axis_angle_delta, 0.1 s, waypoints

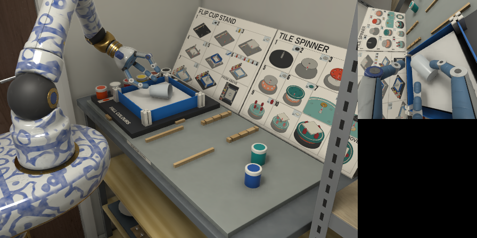R 494 210 136, 46 -71 -53, -30 43 -85, 59, tips 0 -38 147, 33 19 147, -32 19 147. Base. Camera -85 -847 644, 47 73 -49, 83 -56 -3

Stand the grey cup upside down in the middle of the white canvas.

position: -0.2 0.2 -1.2; rotation: -0.66 -0.52 0.54 4.5; thumb: 0.0 0.1 0.0; index: 0.0 0.0 0.0; middle: -0.1 0.0 0.0
base: 0.0 0.0 0.0
